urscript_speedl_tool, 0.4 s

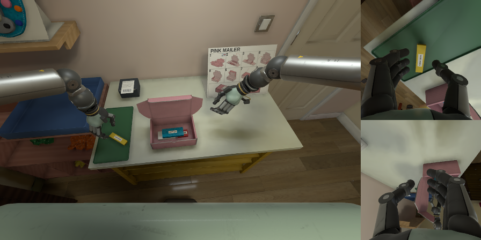R 180 557 473, -54 83 10, -4 9 -100, 26, tips 0 -23 145, 23 21 147, 0 21 147, -23 21 147. L -367 624 377, 0 100 1, 48 -1 88, 49, tips 0 34 145, 23 -33 147, 0 -32 146, -23 -33 147. Base. Head 0 55. Camera 713, 0 82 57, 100 0 0

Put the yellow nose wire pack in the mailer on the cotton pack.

speedl(in_tool([-0.001, 0.000, 0.000, 0.00, 0.00, 0.00]), a=5) # right
rq_move(201) # right
set_thumb([0.000, 0.000, 0.000]) # right
set_index([0.000, 0.000, 0.000]) # right
set_middle([0.000, 0.000, 0.000]) # right
set_ring([0.000, 0.000, 0.000]) # right
speedl(in_tool([-0.073, 0.002, 0.069, 0.00, 0.00, 0.00]), a=5) # left
rq_move(162) # left
set_thumb([0.000, -0.005, -0.001]) # left
set_index([0.000, 0.005, 0.000]) # left
set_middle([0.000, 0.000, 0.000]) # left
set_ring([0.000, 0.003, -0.001]) # left
set_base([0.000, 0.000, 0.000])
set_head([0.00, 0.00])
